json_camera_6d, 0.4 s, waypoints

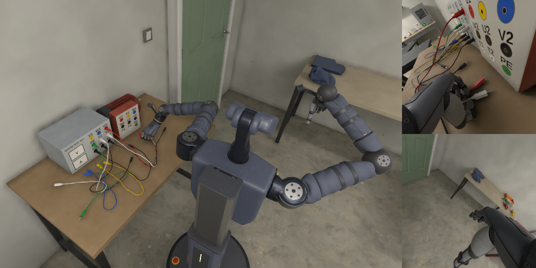R 522 -86 1188, -7 73 68, 49 -57 66, 96, tips 15 -12 123, 21 106 124, 4 106 125, -13 107 122, -28 104 102. L -338 23 1576, -23 62 75, 61 -51 61, 6, tips 18 -32 106, 18 -61 107, 6 -44 74, -10 -40 66, -21 -39 60. Base. Camera 1107, 7 -73 -68
{"right": {"position": [0.522, -0.086, 1.188], "rotation": [-0.868, -0.379, 0.320, 0.491, -0.569, 0.660], "gripper": 0.096, "thumb": [0.015, -0.012, 0.123], "index": [0.021, 0.106, 0.124], "middle": [0.004, 0.106, 0.125], "ring": [-0.013, 0.107, 0.122], "little": [-0.028, 0.104, 0.102]}, "left": {"position": [-0.338, 0.023, 1.576], "rotation": [-0.759, -0.595, 0.263, 0.609, -0.508, 0.609], "gripper": 0.006, "thumb": [0.018, -0.032, 0.106], "index": [0.018, -0.061, 0.107], "middle": [0.006, -0.044, 0.074], "ring": [-0.010, -0.040, 0.066], "little": [-0.021, -0.039, 0.060]}, "base": [0.000, 0.000, 0.000]}

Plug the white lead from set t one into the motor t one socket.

{"right": {"position": [0.521, -0.087, 1.189], "rotation": [-0.868, -0.378, 0.321, 0.491, -0.569, 0.660], "gripper": 0.096, "thumb": [0.015, -0.012, 0.123], "index": [0.021, 0.106, 0.124], "middle": [0.004, 0.106, 0.125], "ring": [-0.013, 0.107, 0.122], "little": [-0.028, 0.104, 0.102]}, "left": {"position": [-0.338, 0.015, 1.576], "rotation": [-0.760, -0.594, 0.264, 0.609, -0.511, 0.607], "gripper": 0.006, "thumb": [0.018, -0.032, 0.106], "index": [0.017, -0.063, 0.109], "middle": [0.006, -0.044, 0.074], "ring": [-0.010, -0.041, 0.066], "little": [-0.021, -0.039, 0.059]}, "base": [0.000, 0.000, 0.000]}
